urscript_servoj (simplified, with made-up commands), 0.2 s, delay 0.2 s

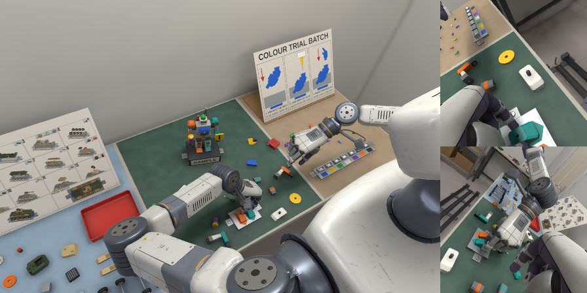R joints 34 71 -61 114 116 -44 -72, 386 -199 153, 2 26 -97, 8 96 26, 23, tips 15 20 124, 15 73 126, 7 43 74, -10 40 66, -21 39 60. L joints 52 27 -91 97 74 -51 -22, 367 -14 30, -17 11 -98, 1 99 11, 7, tips 17 -33 125, 15 -65 126, 7 -45 63, -10 -43 56, -22 -42 51. Torso joints 804. Base. Camera 40 340 960, 51 -34 -79, -50 -87 5
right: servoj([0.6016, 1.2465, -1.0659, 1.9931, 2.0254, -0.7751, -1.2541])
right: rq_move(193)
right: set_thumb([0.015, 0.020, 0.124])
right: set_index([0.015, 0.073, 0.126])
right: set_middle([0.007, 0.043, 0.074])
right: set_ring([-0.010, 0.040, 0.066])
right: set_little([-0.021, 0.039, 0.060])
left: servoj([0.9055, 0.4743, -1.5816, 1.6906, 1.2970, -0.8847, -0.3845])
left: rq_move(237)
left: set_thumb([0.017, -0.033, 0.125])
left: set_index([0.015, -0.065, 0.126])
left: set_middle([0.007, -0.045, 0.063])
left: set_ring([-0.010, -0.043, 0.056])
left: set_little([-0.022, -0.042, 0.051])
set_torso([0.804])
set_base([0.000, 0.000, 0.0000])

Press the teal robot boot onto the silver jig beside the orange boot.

right: servoj([0.6032, 1.2428, -1.0652, 1.9862, 2.0278, -0.7798, -1.2560])
right: rq_move(194)
right: set_thumb([0.015, 0.019, 0.124])
right: set_index([0.015, 0.073, 0.125])
right: set_middle([0.007, 0.044, 0.073])
left: servoj([0.8892, 0.4585, -1.5870, 1.6437, 1.3165, -0.8728, -0.4445])
left: rq_move(255)
left: set_thumb([0.019, -0.055, 0.117])
left: set_index([0.019, -0.042, 0.118])
left: set_middle([0.006, -0.045, 0.063])
set_base([0.000, 0.000, -0.0001])
